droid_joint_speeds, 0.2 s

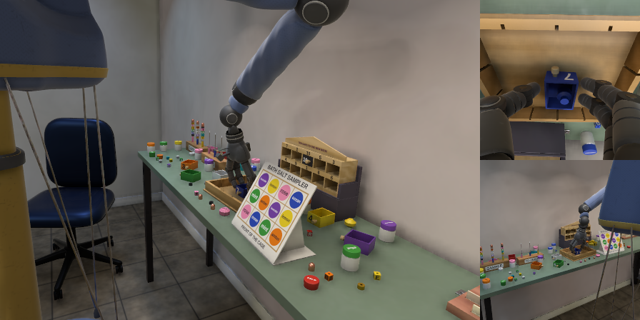R joints 64 69 -107 121 -49 -42 66, 512 -436 44, 23 -10 -97, 44 90 1, 65, tips 0 -44 177, 15 43 178, -15 43 178. Torso joints 919. Base. Camera -452 -1041 442, 81 53 -26, 55 -83 4

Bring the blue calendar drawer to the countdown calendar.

[0.02, 0.00, 0.02, -0.03, -0.07, 0.11, 0.02, 0.57, 0.000, 0.000, 0.000, 0.000, 0.000, 0.000, 0.000, 0.000, 0.000, 0.000, 0.000, 0.000, 0.00]
